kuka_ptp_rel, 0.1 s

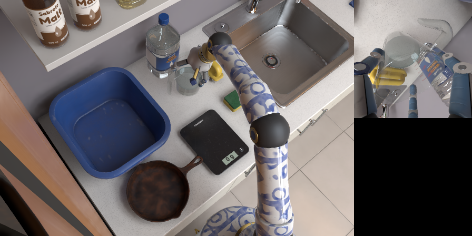R joints 25 37 5 68 9 54 -30, 676 -197 137, 41 4 -91, 91 7 41, 112, tips 0 -75 147, 50 29 146, -51 30 146. Torso joints 519. Camera 157 349 1188, 32 -32 -89, -62 -78 6

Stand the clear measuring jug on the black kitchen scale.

PTP_REL {A1 -1.02, A2 -1.55, A3 -0.76, A4 -0.54, A5 -0.34, A6 1.42, A7 2.86}
GRIP(97.6)
